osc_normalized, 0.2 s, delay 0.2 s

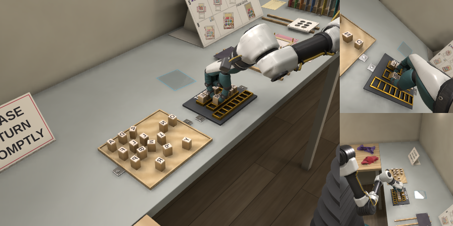R 297 -425 40, 0 0 -100, 35 -94 0, 7, tips 16 31 124, 16 61 126, 7 45 63, -10 43 56, -22 41 51. Base. Camera 737 274 604, -31 -74 -60, -91 41 -3

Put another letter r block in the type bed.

[-0.001, -0.001, -0.027, 0.000, 0.000, 0.000, 1.00, -0.003, -0.019, 0.007, -0.004, 0.015, 0.003, 0.000, 0.000, 0.000, 0.000, 0.000, 0.000, 0.000, 0.000, 0.000, 0.000, 0.000, 0.000]
